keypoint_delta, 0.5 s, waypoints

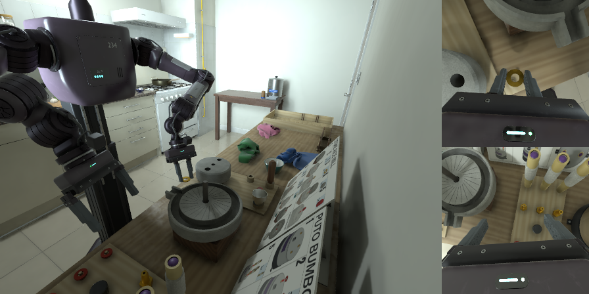R -236 319 362, 48 87 -13, -26 0 -97, 110. L -134 445 678, 22 92 -33, -84 0 -54, 34. Base. Camera 537, 0 42 91, 100 -1 0

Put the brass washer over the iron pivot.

R500501499 L574373359529500520472500483 B500500500
